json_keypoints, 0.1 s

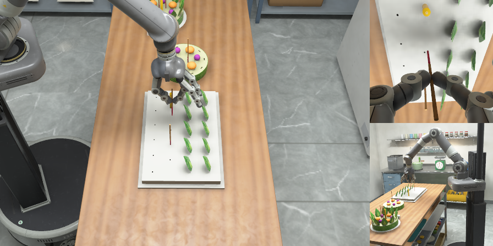R 534 -351 177, 0 -21 -98, 91 -40 9, 0, tips 0 -13 175, 30 94 176, 0 10 178, -30 95 176. Base. Camera 182 -1234 1293, 25 55 -80, 92 -40 1
{"arm": {"points": [533.1, -326.5, 294.1, 524.5, -347.2, 175.8, 542.7, -355.3, 177.6], "thumb": [0.0, -12.8, 175.3], "index": [30.3, 94.0, 176.0], "middle": [0.0, 9.8, 177.5], "ring": [-30.3, 95.1, 176.2]}, "base": [0.0, 0.0, 0.000]}

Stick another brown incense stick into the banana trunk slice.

{"arm": {"points": [555.6, -292.7, 326.0, 547.1, -313.9, 207.7, 565.3, -322.0, 209.6], "thumb": [0.0, -5.3, 171.7], "index": [30.3, 94.1, 175.9], "middle": [0.0, -3.0, 172.0], "ring": [-30.3, 94.9, 176.3]}}
